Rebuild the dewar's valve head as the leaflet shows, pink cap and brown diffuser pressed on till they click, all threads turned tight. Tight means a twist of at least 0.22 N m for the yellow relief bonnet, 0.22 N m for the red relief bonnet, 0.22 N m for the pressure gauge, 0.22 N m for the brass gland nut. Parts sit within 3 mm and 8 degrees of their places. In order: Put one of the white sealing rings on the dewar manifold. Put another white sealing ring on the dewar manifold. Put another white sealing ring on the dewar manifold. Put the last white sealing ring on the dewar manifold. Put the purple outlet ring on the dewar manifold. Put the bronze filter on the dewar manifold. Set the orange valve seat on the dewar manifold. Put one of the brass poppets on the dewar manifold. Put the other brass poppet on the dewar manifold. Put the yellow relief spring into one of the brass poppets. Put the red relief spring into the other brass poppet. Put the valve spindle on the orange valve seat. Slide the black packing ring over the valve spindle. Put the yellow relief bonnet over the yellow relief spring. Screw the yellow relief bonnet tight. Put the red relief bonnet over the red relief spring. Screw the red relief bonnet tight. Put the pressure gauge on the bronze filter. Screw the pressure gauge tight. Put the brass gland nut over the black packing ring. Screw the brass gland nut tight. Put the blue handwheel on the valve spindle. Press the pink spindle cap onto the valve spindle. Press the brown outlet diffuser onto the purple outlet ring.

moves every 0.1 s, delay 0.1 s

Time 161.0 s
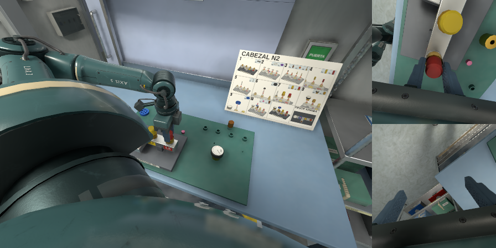C546 R595563245500600500432500574110e613519174 L483613343500600500533500595028e412539333 E547546

L500500500500562500500e501500501
L500500500499562500500e501500501
L500500500499562500500e501500501
L500500500499562500500e501501501
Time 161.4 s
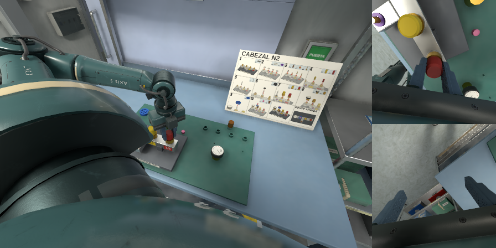C546 R595562245500600500432500574110e613519174 L483613343500600500592500539027e412539333 E547546

L500500500499562501500
L500500500499562501500
L500500500499562501500e501501501
L501500500499562501500
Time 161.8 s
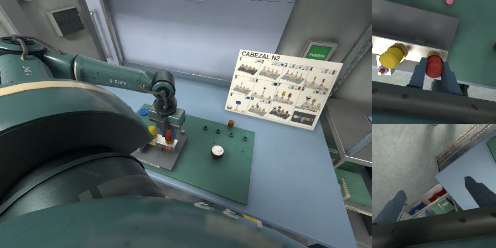C546 R595562245500600500432500574110e613519174 L483613343500600501588500452027e411539333 E547546

L501500500499562501500
L501500500499562501500
L501500500499562500500e501500501
L501500500499562500500e501500501
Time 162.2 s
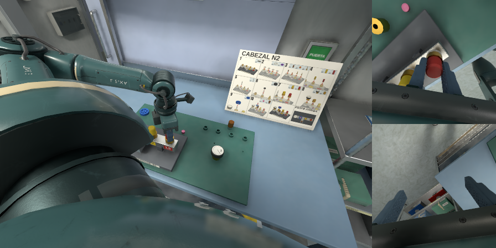C546 R595562245500600500432500574110e613519174 L483613343500600500519500402027e412539333 E547546

L501500500499562500500e501501501
L501500500499562500500
L501500499499562500500e501501501
L501500499499562501500
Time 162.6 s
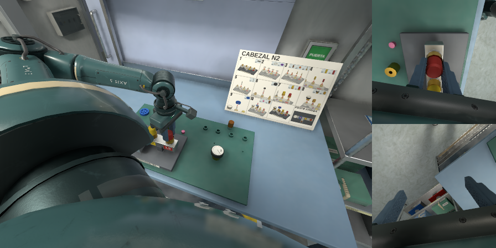C546 R595562245500600500432500574110e613519174 L483613343500600501435501424027e411539333 E547546

L501500499499562501500e502501502
L501500499499562501500e502501502
L500500499499562501500e502501502
L500500499499562501500e502502502
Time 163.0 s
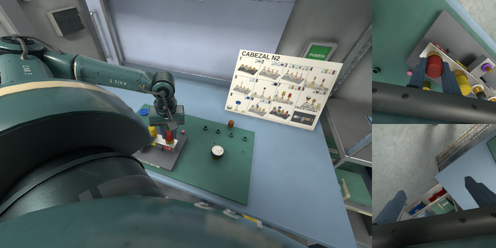C546 R595562245500600500432500574110e613519174 L483614343501600501400501503027e411539333 E547546

L500500499499562501500e502502502
L500500499499562502500e502502502
L500500499499558502500e502502502
L500500499500537501500e502501501
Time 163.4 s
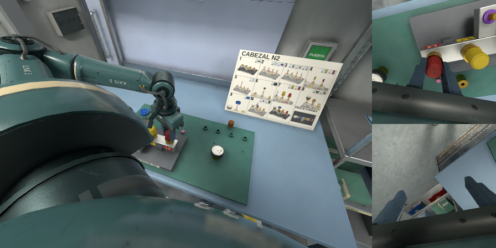C546 R595562245500600500432500574110e613519174 L483614343501600500439500580027e411539333 E547546

L500500500500515501500e501501501
Le500501500
hold
hold
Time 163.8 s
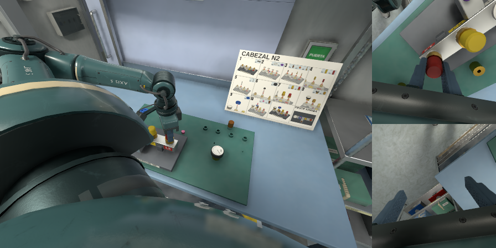C546 R595563245500600500432500574110e613519174 L483614343500600500469500595027e412539333 E547546

L500500500500475500510
L500500500500450500509
L500500500501439501500
L500500500501438501500
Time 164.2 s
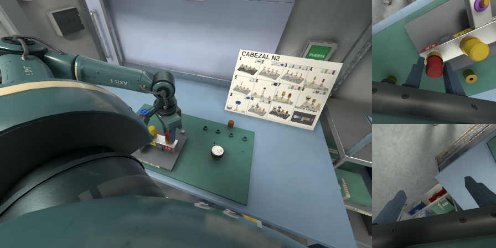C546 R595563245500600500432500574110e613519174 L483614343500600500439500579036e411539333 E547546

L500500500501438500500
L499500500500438500500
L499500500500438500500
L500500500501438500500
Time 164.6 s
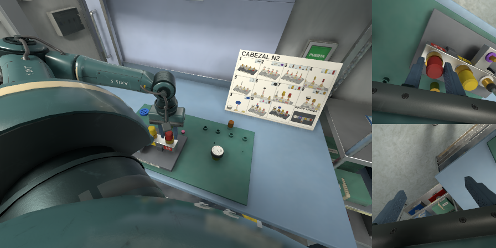C546 R595563245500600500432500574110e613519174 L483614343500600500400500503036e412539334 E547546

L500500500501439500500
L500500500501438500500
L500500500501438500500
L500500500501438500500
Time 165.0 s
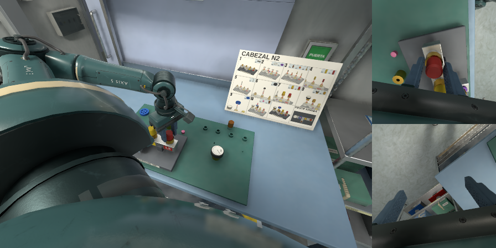C546 R595563245500600500432500574110e613519174 L483614343499600500435500424036e412539334 E547546

L500500500501438499500
L500500500501438499500
L500500500500438500500
L500500500500439500500
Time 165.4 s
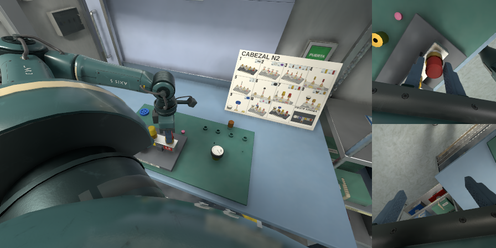C546 R595563245500600500432500574110e613519174 L483614343500600501519501402036e412539333 E547546

L500500500501439500500
L500500500501438500500
L500500500501438500500
L500500500500438500500
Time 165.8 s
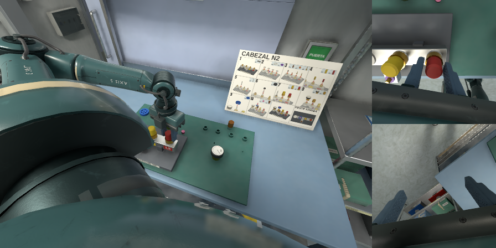C546 R595563245500600500432500574110e613519174 L483614343500600500588500452036e412539334 E547546

L500500500500438500500
L500500500501438500500
L500500500501438500500
L500500500501438500500
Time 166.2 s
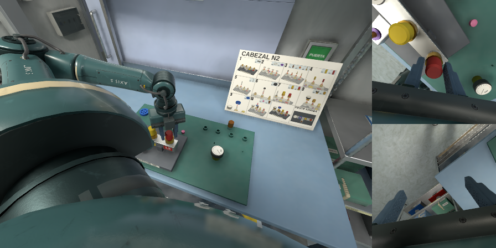C546 R595563245500600500432500574110e613519174 L483614343500600500592500539036e412538334 E547546

L500500500500438500500
L500500500500446500480
L500500500500487500500
L500500500500533500500
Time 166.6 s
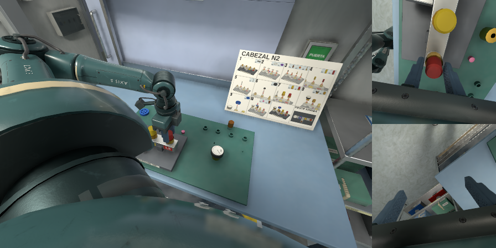C546 R595563245500600500432500574110e613519174 L483614343500600500531500595035e412538334 E547546

L500500500500557500500
L500500500499562500500
L500500500499562500500
L500500500499562500500
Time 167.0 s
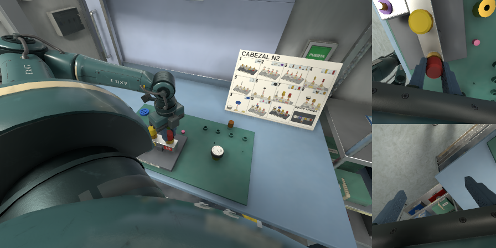C546 R595563245500600500432500574110e613519174 L483614343500600500582500558027e412538334 E547546

L500500500499562500500
L500500500499562501500
L500500500499562501500
L500500500499562501500
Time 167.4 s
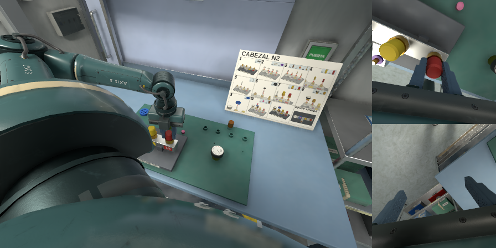C546 R595563245500600500432500574110e613519174 L483614343500600501596500473027e412538333 E547546

L500500500499562501500
L500500500499562501500
L500500500499562501500
Re501500500 L500500500499562500500e499504500
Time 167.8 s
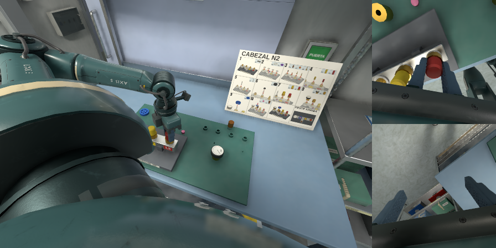C546 R595563245500600500432500574110e613519174 L483614343500600500539500408027e412538334 E547546

L500500500499562500500
L500500500499566500500
L500500500499565500500
L500500500499563501500
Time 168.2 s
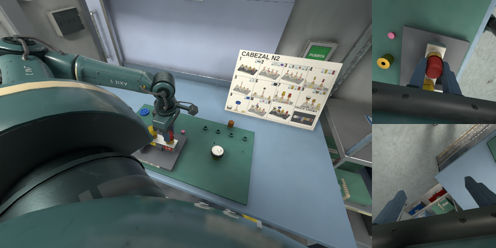C546 R595563245500600500432500574110e613519174 L483614343500600501454501411027e412539333 E547546

L500500500499562501500
L500500500499562501500
L500500500499562501500
L500500500499562501500
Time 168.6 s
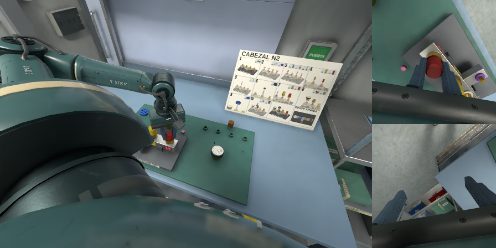C546 R595563245500600500432500574110e613519174 L483614343501600501402501481027e411539333 E547546

L500500500499562501500
L500500500499562501500
L500500500499562501500
L500500500499554501510
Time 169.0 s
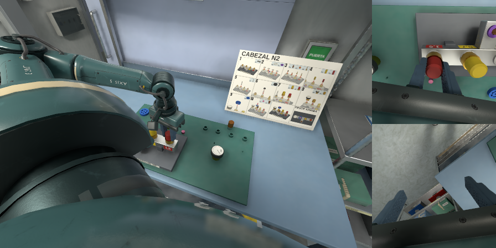C546 R595563245500600500432500574110e613519174 L483614343501600500423500564027e411538333 E547546

L500500500500513501500
L500500500500468501500
L500500500500443500500
L500500500501438500500
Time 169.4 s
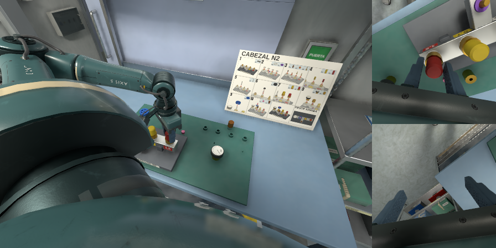C546 R595563245500600500432500574110e613519174 L483614343500600500439500580037e412539334 E547546

L500500500501437500500
L500500499500438500500
L500500500500438500500
L500500500501438500500
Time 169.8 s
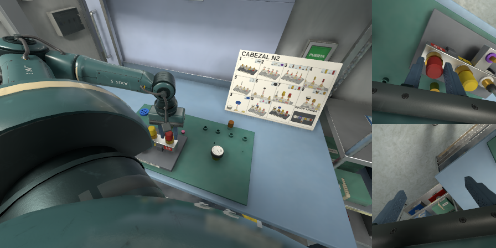C546 R595563245500600500432500574110e613519174 L483614343500600500400500502037e412539334 E547546

L500500500501438500500
L500500500501439500500
L500500500500438500500
L500500500500438500500
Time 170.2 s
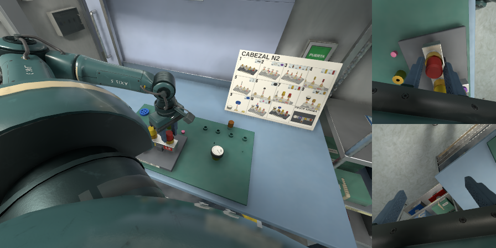C546 R595563245500600500432500574110e613519174 L483614343500600500435500424037e412539334 E547546

L500500500501438500500
L500500500501438500500
L500500500501438500500
L500500500501438500500
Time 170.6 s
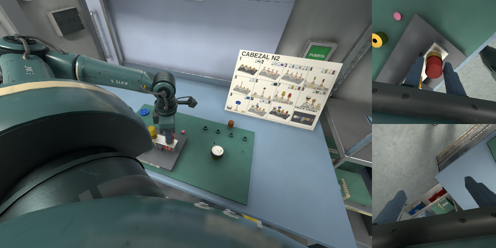C546 R595563245500600500432500574110e613519174 L483614343500600500519500402037e412539334 E547546

L500500500501438500500
L500500500501438500500
L500500500501438500500
L500500500501439500500
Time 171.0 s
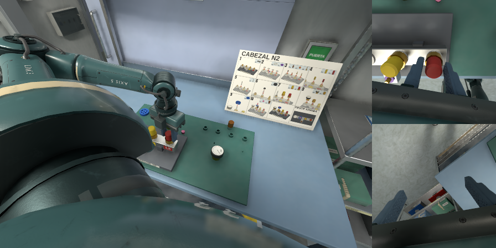C546 R595563245500600500432500574110e613519174 L483614343500600500588501453037e412538334 E547546

L500500500500438500500
L500500500500438500500
L500500500501438500500
L500500500501438500500
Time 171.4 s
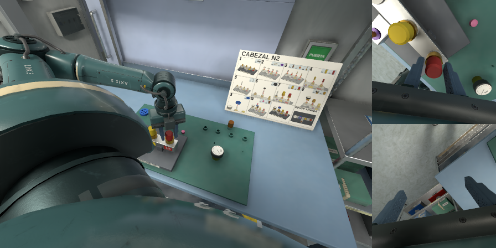C546 R595563245500600500432500574110e613519174 L483614343500600500592500539037e412538334 E547546

L500500500501438500500
L500500500501442500500e500502500
L500500500500463500500
L500500500500486500500
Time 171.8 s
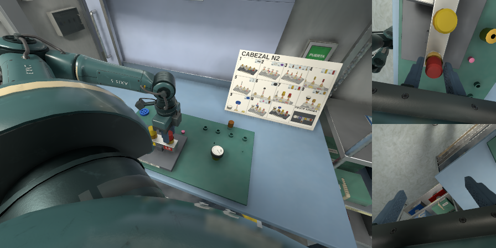C546 R595562245500600500432500574110e613519174 L483614343499600501529500596037e412538334 E547546

hold
hold
hold
hold
L500500500500525500479
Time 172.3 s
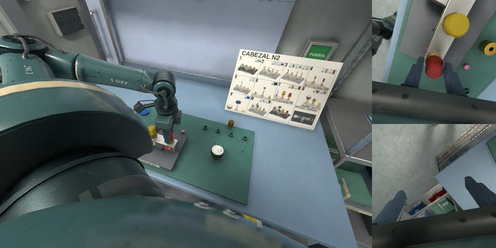C546 R595562245500600500432500574110e613519174 L483613343499600500517500599037e412538334 E547546

L500500500499549500500
L500500500499561500500
L500500500499562500500
L500500500499562500500
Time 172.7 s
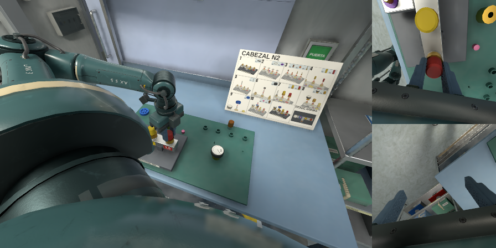C546 R595562245500600500432500574110e613519174 L483613343500600500575500566027e412538334 E547546

L500500500499561500500
L500500500499562500500
L500500500499563500500
L500500500499562501500
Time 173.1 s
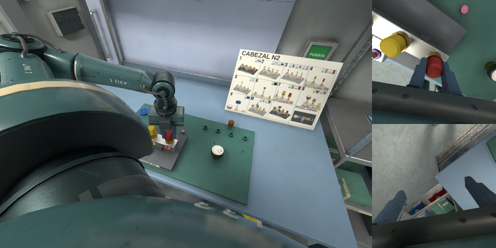C546 R595562245500600500432500574110e613519174 L483613343500600501599500484027e412538334 E547546

L500500500499562501500
L500500500499562501500
L500500500499562501500
L501500500499562501500
